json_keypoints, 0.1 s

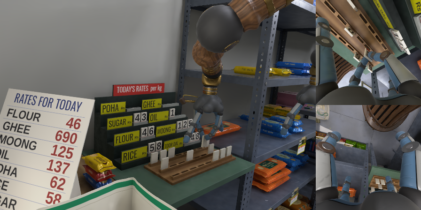R 399 79 181, 0 0 -100, 0 100 0, 195, tips 0 -110 179, 109 0 179, 0 109 179, -109 0 179. L 554 437 109, 0 0 -100, 82 57 0, 3, tips 0 12 179, 134 0 168, 0 -11 179, -130 0 170. Base. Camera -397 847 436, 96 -20 -20, -19 -98 7
{"right": {"points": [399.4, 79.4, 300.6, 399.1, -28.6, 180.9, 399.1, 186.8, 180.3], "thumb": [0.0, -109.6, 178.9], "index": [109.4, 0.0, 179.0], "middle": [0.0, 109.4, 179.0], "ring": [-109.4, 0.0, 179.0]}, "left": {"points": [554.1, 437.1, 229.2, 563.6, 443.3, 109.2, 544.9, 430.2, 109.2], "thumb": [0.0, 11.7, 178.8], "index": [134.0, 0.0, 167.6], "middle": [-0.1, -10.7, 179.4], "ring": [-129.5, 0.0, 169.9]}, "base": [0.0, 0.0, 0.000]}

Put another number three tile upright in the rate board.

{"right": {"points": [399.6, 79.3, 300.6, 399.2, -28.6, 180.8, 399.3, 186.7, 180.3]}, "left": {"points": [566.5, 439.8, 260.0, 573.3, 446.9, 139.9, 560.1, 431.9, 140.0], "thumb": [0.0, 6.8, 176.3], "index": [135.7, 0.0, 166.2], "middle": [-0.1, -3.7, 175.1], "ring": [-126.0, 0.0, 171.4]}, "base": [0.0, -0.1, 0.000]}
